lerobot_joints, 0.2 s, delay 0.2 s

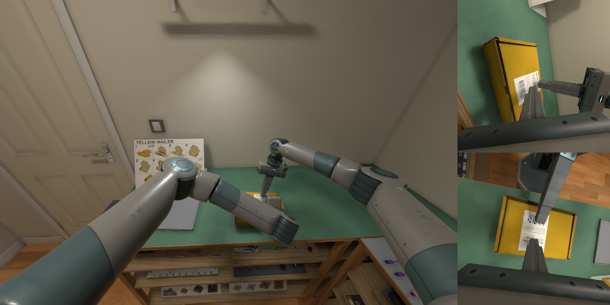R joints 78 30 -82 68 -83 89 38, 690 -189 100, -19 22 -96, 4 98 21, 0. L joints 84 -10 -113 98 -151 91 27, 621 -182 113, 82 -5 -57, 57 -4 82, 0. Torso joints 791. Base. Camera 147 -5 679, 85 -2 -52, -2 -100 0
{"right_j1.pos": 78.2, "right_j2.pos": 29.9, "right_j3.pos": -82.4, "right_j4.pos": 68.3, "right_j5.pos": -83.5, "right_j6.pos": 88.8, "right_j7.pos": 38.4, "right_grip.pos": 0, "left_j1.pos": 84.1, "left_j2.pos": -9.8, "left_j3.pos": -113.4, "left_j4.pos": 97.6, "left_j5.pos": -151.4, "left_j6.pos": 90.8, "left_j7.pos": 26.6, "left_grip.pos": 0, "t1.pos": 790.9, "forward.pos": 0.0, "left.pos": 0.0, "turn_left.pos": 0.0}

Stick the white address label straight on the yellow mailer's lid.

{"right_j1.pos": 76.8, "right_j2.pos": 28.6, "right_j3.pos": -82.8, "right_j4.pos": 65.2, "right_j5.pos": -84.4, "right_j6.pos": 87.5, "right_j7.pos": 36.1, "right_grip.pos": 0, "left_j1.pos": 82.0, "left_j2.pos": -9.9, "left_j3.pos": -115.0, "left_j4.pos": 91.2, "left_j5.pos": -153.2, "left_j6.pos": 85.4, "left_j7.pos": 24.9, "left_grip.pos": 0, "t1.pos": 791.1, "forward.pos": -0.1, "left.pos": 0.0, "turn_left.pos": 0.0}
